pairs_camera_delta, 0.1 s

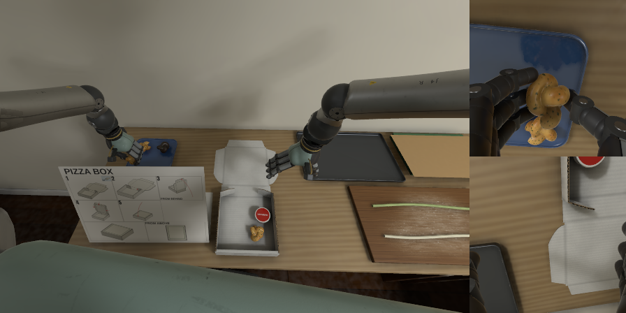R 197 53 682, -10 57 82, -99 -8 -7, 126, tips 0 -82 141, 23 81 143, 0 81 143, -23 81 143. L -430 7 828, 0 57 82, -100 -2 1, 24, tips 0 23 145, 23 -19 146, 0 -20 147, -23 -19 146. Base. Head 9 54. Camera 748, 0 -58 -82

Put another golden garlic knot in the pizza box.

R: position x=+0 y=+0 z=-1 rotation rx=+0.1 ry=+0.0 rz=+0.0 thumb thumb_x=+0 thumb_y=+0 thumb_z=+0 index index_x=+0 index_y=+0 index_z=+0 middle middle_x=+0 middle_y=+0 middle_z=+0 ring ring_x=+0 ring_y=+0 ring_z=+0 | L: position x=+35 y=-17 z=-27 rotation rx=-0.2 ry=+0.0 rz=+0.0 grip=-16 thumb thumb_x=+0 thumb_y=-2 thumb_z=-1 index index_x=+0 index_y=+1 index_z=+0 middle middle_x=+0 middle_y=+2 middle_z=-1 ring ring_x=+0 ring_y=+0 ring_z=+0 | base forward=+0 left=+0 turn_left=+0.0
